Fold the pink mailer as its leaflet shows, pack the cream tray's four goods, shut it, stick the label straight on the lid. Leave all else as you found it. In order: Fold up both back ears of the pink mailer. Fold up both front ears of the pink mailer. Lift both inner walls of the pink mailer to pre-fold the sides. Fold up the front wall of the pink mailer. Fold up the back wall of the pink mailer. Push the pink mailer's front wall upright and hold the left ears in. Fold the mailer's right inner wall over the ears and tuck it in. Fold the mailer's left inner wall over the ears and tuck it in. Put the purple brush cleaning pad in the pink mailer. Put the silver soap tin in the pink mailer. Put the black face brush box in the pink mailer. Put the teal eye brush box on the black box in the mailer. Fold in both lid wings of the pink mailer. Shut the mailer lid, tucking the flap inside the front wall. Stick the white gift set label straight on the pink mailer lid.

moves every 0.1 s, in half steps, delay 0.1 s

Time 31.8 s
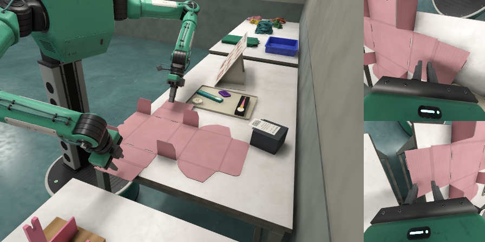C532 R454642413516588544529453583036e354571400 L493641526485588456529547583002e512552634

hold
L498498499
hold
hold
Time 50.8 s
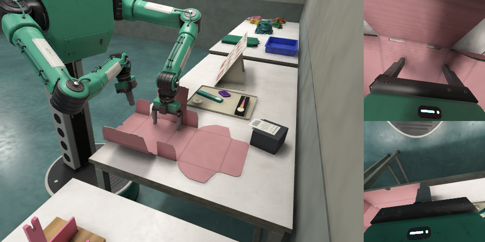C532 R446646523524597490537500593000e412594437 L490653488500600499593500463103e513554567

hold
hold
R511496493499500497500
R525492487498500496500
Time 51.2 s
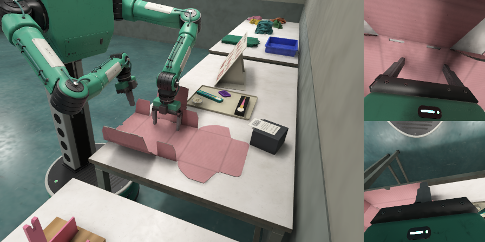C532 R447646522524597490537500593000e412594437 L490653488500600499593500463103e513554567

R530482486495500490500
R528472489493500481500
R533466485490500475500
R542468481489500472500
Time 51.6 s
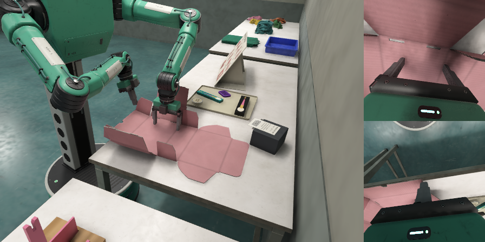C532 R451643521531594488537500593000e414591437 L490653488500600499593500463103e513554567

R553472476489500469500e515470495
R560476472489500469500e513470494
R565482467490502478500e507472488
R562488465495502490500e501476487
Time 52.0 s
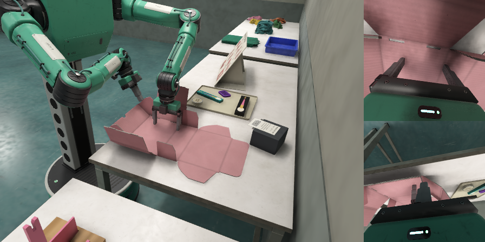C532 R460636517549585481537500593000e417586436 L490653488500600499593500463103e513554567

R561496463498500496500e498478485
R561508463e495484485
R547522470e494496491
R531530481e495504497
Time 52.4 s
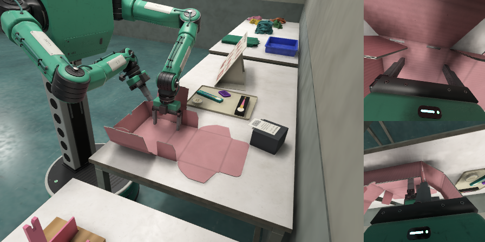C532 R472633511554582479537500593000e417581433 L490653488500600499593500463103e513554567

R514530490
hold
hold
hold
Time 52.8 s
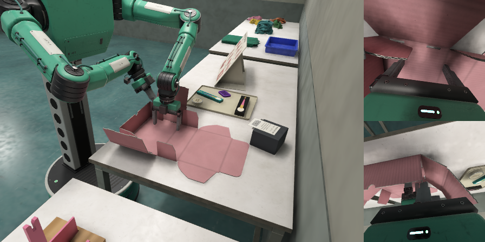C532 R477634509555581478537500593000e417581433 L490653488500600499593500463103e513554567

L508494498
L526466495
L558452489500498500500
L578458488500500500497
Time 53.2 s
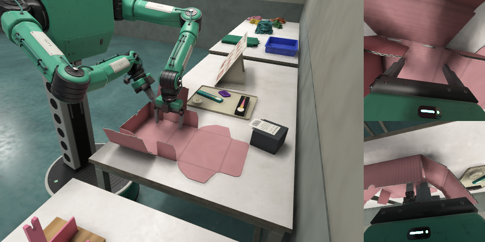C532 R477634509555581479537499593000e417581433 L494649487500600500593500463103e513553568

L589470489500500500500
L585478499
L566486530e510490530
L548492558
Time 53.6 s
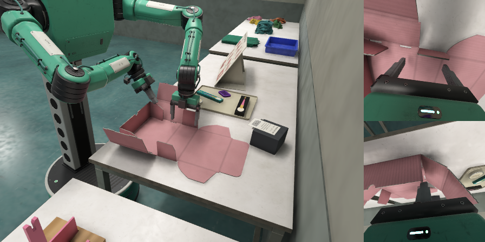C532 R477634509555581478537500593000e417581433 L511644486499600500593501463100e514551571

L526496549
hold
hold
hold
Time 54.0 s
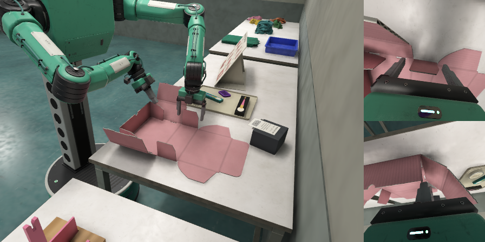C532 R477634509555581478537500593000e417581433 L516643494500600499593500463100e517549579

hold
hold
hold
L498500499
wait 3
L485498505
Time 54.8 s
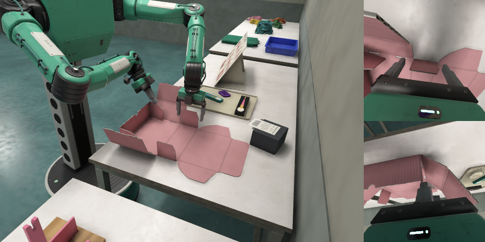C532 R477634509555581478537500593000e417581433 L516643494500600500593500463100e516549579

L473494509
L470486510
L472478511501500503500
L469472511502500504500
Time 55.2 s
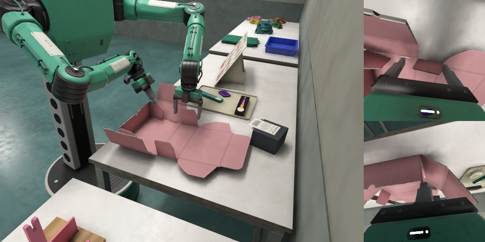C532 R477634509555581478537500593000e417581433 L512641495500600499593499463101e517548580

L464470513504500505460
L455470512505500508460e500482500
L446472511505500510460
L435486514505502510477
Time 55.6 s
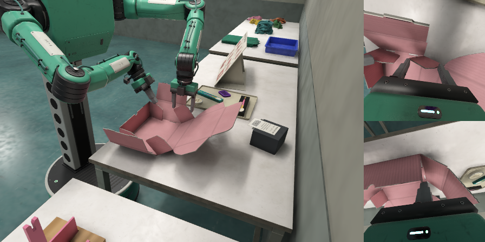C532 R477634509555581478537500593000e417581433 L506634497498600500593502464064e517543582

L431502516504502509500
L432514519504500509500
L436522519
L458522514502500501500e497508489
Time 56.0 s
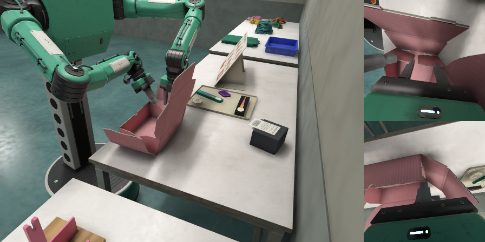C532 R477634509555581478537500593000e417580433 L493633500494600502593506464052e517542583

L481520504498502496500
L486526503499502494500
L486528503498502496500
L486528503
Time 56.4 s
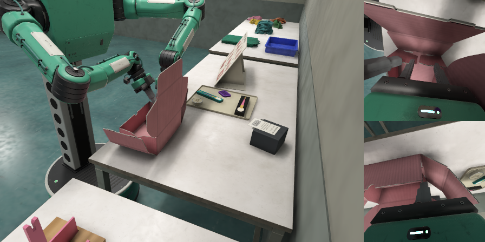C532 R477634509555581478537500593000e417581433 L491634501501600499593499464053e517541582

hold
L486526503505502508500
hold
hold
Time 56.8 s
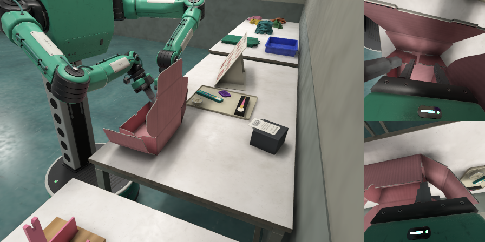C532 R477634509555581478537500593000e417581433 L491635501504600498593495464053e517541582

R465492504
R433466501e486488482
R426464463504500505500e460474451
R441472421504500505500
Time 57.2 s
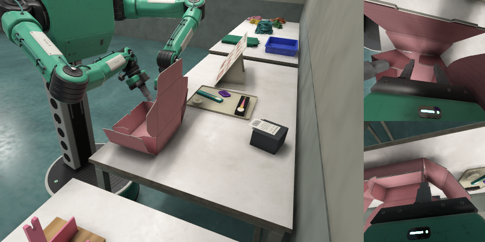C532 R469630509554582479537500593000e416580431 L491634501504600498593496464053e517541581

R456480397506498506500
R469478391508498505500
R479476390511500505500e388450419
R486474390511500505500
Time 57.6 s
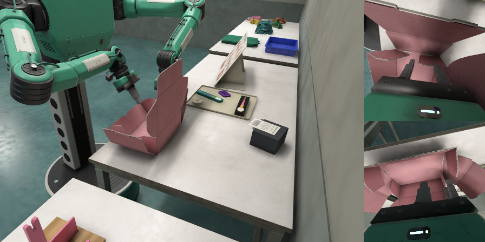C532 R461625488551585483536497593000e398573414 L491635501504600498593496464053e517540581

R493470390512500503500
R493472390512500503500
R492472389512498503500
R492472391512498503500e398454472
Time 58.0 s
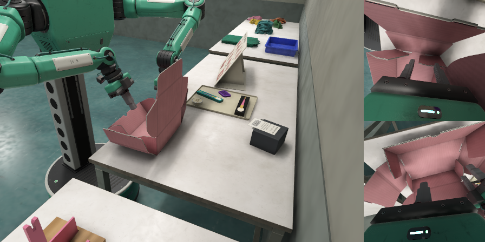C532 R459620465548587491536489593000e374563401 L491635501504600499593495464053e517540581

R493472390513500501500
R495474391515500502500
R499478391518500502500
R507482391522498499540
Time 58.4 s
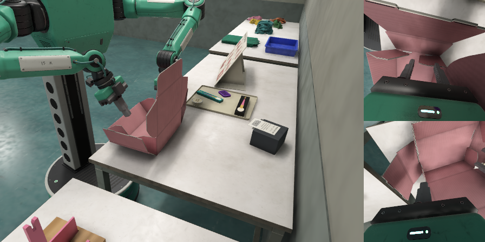C532 R458614442547588501535480591000e353556397 L491635501504600499593495464053e517540581

R510496398526498495540
R506510400530498493540
R489534408533498492532
R476546421531498491500
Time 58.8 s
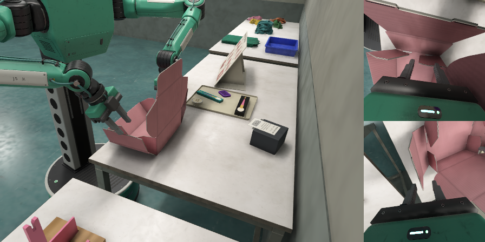C532 R460614421550585519533461586053e341555397 L491635501504600499593496464053e517540581

R479536451520500494500
R492514483
hold
hold
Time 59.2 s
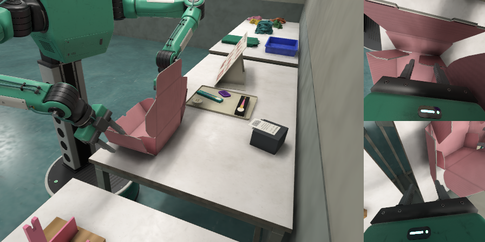C532 R456620412552580530531450580055e335559398 L490634501504600499593496464053e517541581

hold
hold
R501500503
R501500506e506494499
R501500506
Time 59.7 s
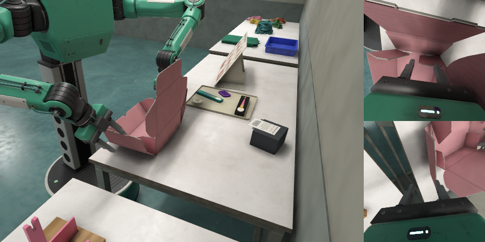C532 R456620412552580529532450581055e336559398 L490634501504600498593496464053e517541581

hold
hold
hold
R460504520499500502465 L492522505504498509500
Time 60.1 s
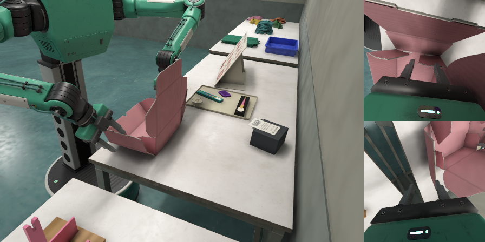C532 R456620413552580529532450581055e336558398 L490634501504600498593496464053e517540581

R419508539 L491520504504496512506
R397510549497500501500 L488518504504496512500
R399510548 L490518505504496512508
R406514552498498503500 L490516505507498516500
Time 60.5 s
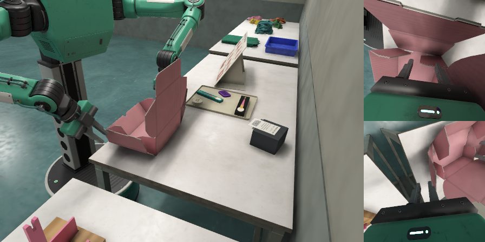C532 R440622420552581528532451581020e324556400 L489634501501600499594499466066e517541581

R417518557498498503480 L492514505507498519507
R442528570 L489514507507496519500
R467538583 L493514507507496516507
R490544592500500500500 L493516507506498513500
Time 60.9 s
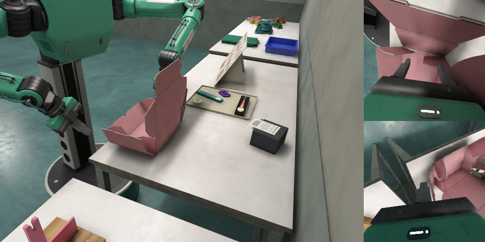C532 R425627433551582527532453582000e309553404 L487633501493600502595507469080e517542581

R501548597e538524488 L500516507505498510500
R513544600 L500518507
R523538599
R533536603
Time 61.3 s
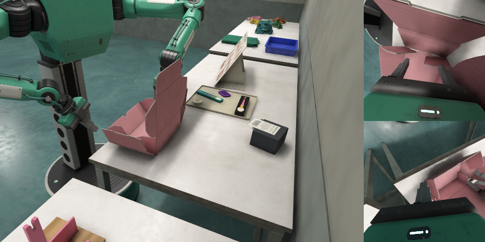C532 R425636453551582527532453582000e316558402 L487633501491600503595510469080e517543581

R536532593
R526518561
hold
R501500503
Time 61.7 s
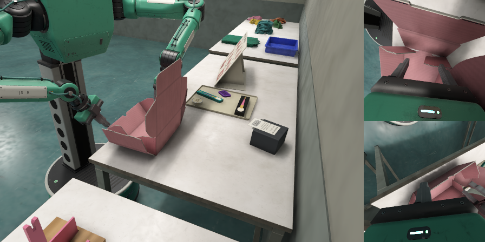C532 R431641468551582527532453582000e330571401 L487633501491600503595510469080e517543581

hold
R504500500
R518494494
R533490488
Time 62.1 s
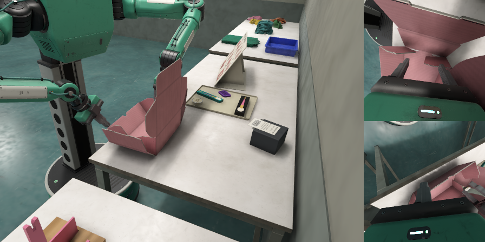C532 R432642468551582527532453582000e331571401 L487633501491600503595510469080e517543581

R543484484
R546482484e536488492 L500518507503500507500
R548484483e538490493 L501518510502504508500
R544488485 L502518513502508508500
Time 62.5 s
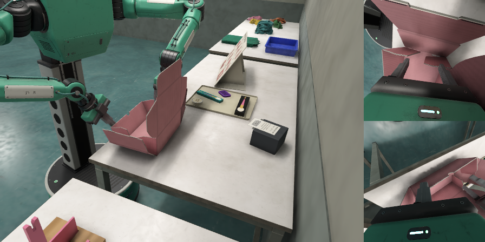C532 R440638464551582527532453582000e336570400 L487633501491600503595510469080e517543581

R529494492 L504520517501516506500
L504520519501520503500
L503522518498514496500
L502526513496506491500
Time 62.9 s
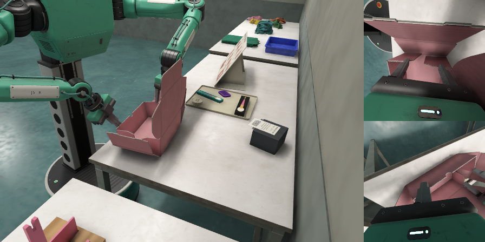C532 R445637462551582527532453582000e341569399 L488633503492600503591509458080e517543583

L499528509497498489500
L494530506496496491500
L491530506499496494500
hold
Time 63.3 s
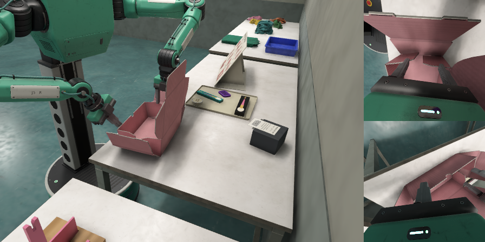C532 R445637463551582527532453582000e341569399 L489633503499600499591500458079e517542584

hold
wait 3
R498498499
hold
hold
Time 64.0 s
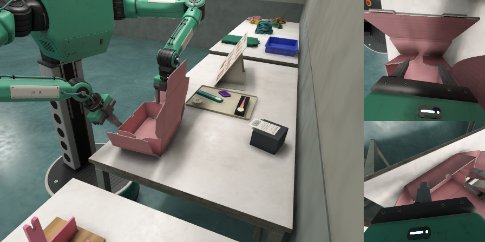C532 R445637462551582527532453582000e340569400 L489633503500600499591500459079e517542584

hold
L492530505499492497500
L494532501498488492494e498510485
L496532500496484491500e498508485
L497530498496484491493
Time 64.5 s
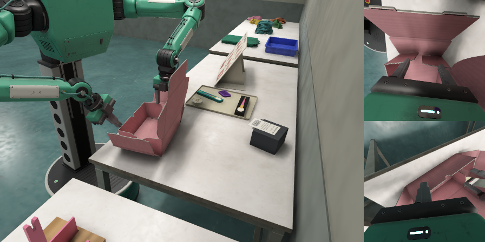C532 R445637462551582527532453582000e340569400 L489634502502600499592497462072e517541583

L497530498498484492500
L496528500497484493494
hold
hold
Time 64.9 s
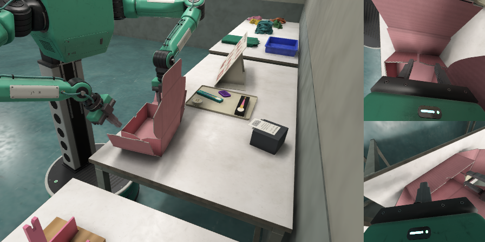C532 R445637462551582527532453582000e340569400 L490635501509600496595491472057e517541581

L496524507502498501500
hold
hold
R480486464500500500540
R462474425500500500540
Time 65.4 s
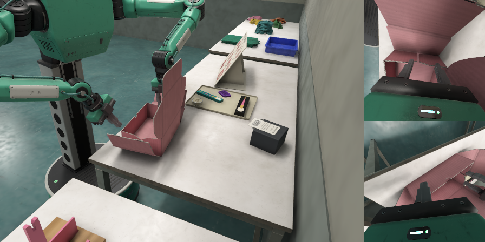C532 R445637462551582527532453582000e340569400 L490635501510599496596489473057e517541581

R458466401500500500540
R468466400500500500523
R476464398
R480464400
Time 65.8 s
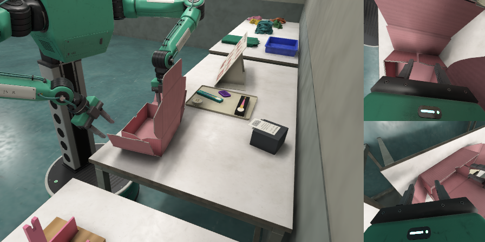C532 R437631444551582527532453582055e325560400 L490635501510599496596489473057e517541581

R484464401
R494468407
R522474419500496500500
R554482437502494501500e550502484
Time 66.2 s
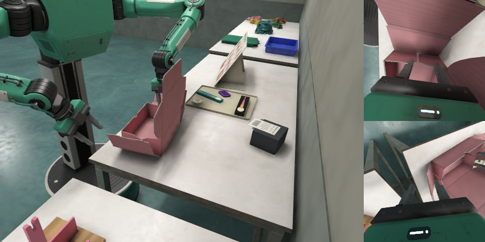C532 R434624423551581527532453582055e316555402 L490635501510599496596489473057e517541581

R580490451502492501500
R597492457501492498500
R603496463503492499500
R597496466503492499500
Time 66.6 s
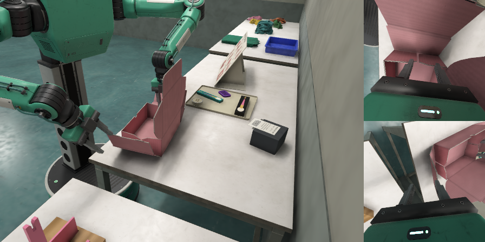C532 R449622411550581532527451583055e330557398 L490635501510599496596489473057e517541581

R562496480
hold
R500498500
hold
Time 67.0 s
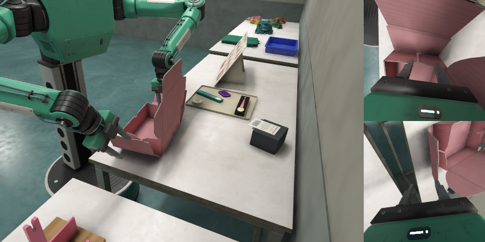C532 R462621406548580535524450583055e344560397 L490635500510599496596489474057e517541581

hold
hold
R501500503
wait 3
R504526512507500497500
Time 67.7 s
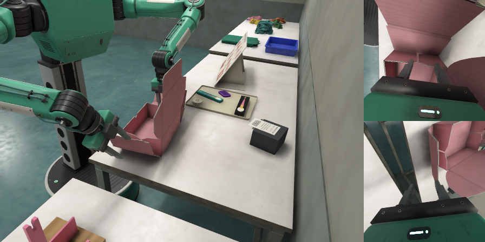C532 R462621406549580534524450583055e344560397 L490635500510599496596489474057e517541581

R508554521515500495500e516532505
R510570525519500496500e519540507
R510562525518500494500e521542508
R511542542515500495500e515532507
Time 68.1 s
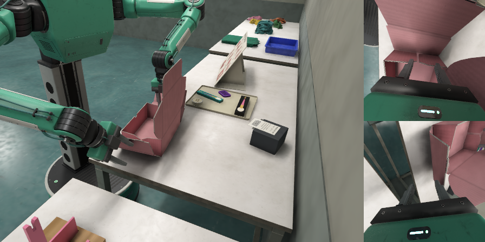C532 R464632410551575543522441577055e346565398 L490635500510599496596489474057e517541581

R515518559511500497500
R518506565508500498500
R520502569508500498500
R522496575509500496500
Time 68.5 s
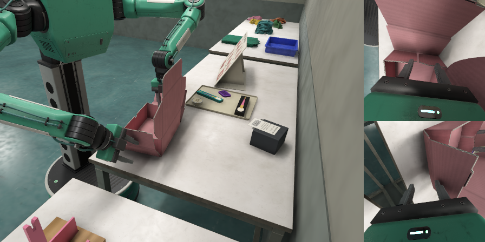C532 R467637421553570548521434572055e348570399 L490635500510599496596489474057e517541581

R522490578507500497500
R522484575493500500500e528482496
R520480569478500505500
R516482557468500510500
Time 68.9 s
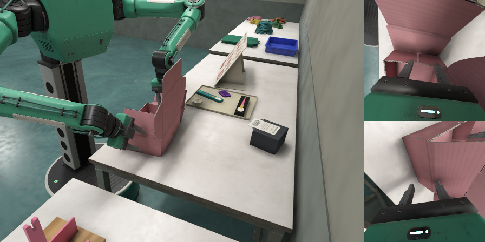C532 R471635436553570548521435573055e352570400 L490635501510599496596489474057e517541581

R513492548464500513500
R509502534461500513500
R507512523459500512500
R503526514459500512500
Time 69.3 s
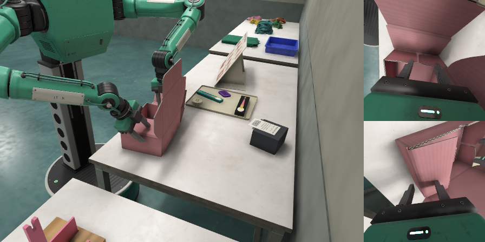C532 R473633444547584527525457587055e362561398 L489635500510599496596489474058e517541581

R504536509459500512500
R501548506459500512500
R502554501459500512493e566510520
R498548492468500510500e549510516
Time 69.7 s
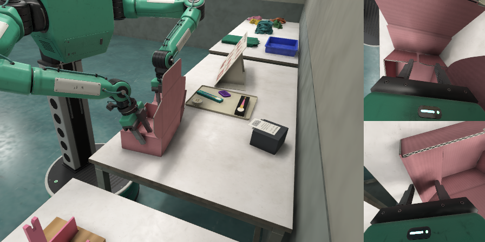C532 R474641446540591503527485595055e374559401 L489635500509600496596490474058e517541581

R496534483477500507485e529508511
R493518481e510502504
R493504484496500502488e498498499 L497522508503500499504
R496496488 L500516504
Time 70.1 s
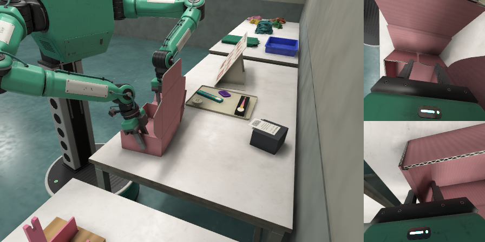C532 R473647444537593490527499596026e380561403 L489635501509600496596490474058e517541581

R498494492 L499510502
L497508501
hold
hold
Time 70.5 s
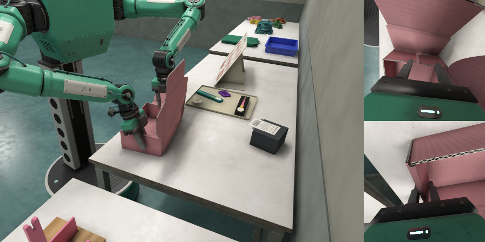C532 R473646442536593490527499596024e379560402 L490634500509600497596490474062e517541580

R497498501498500499485
hold
hold
hold
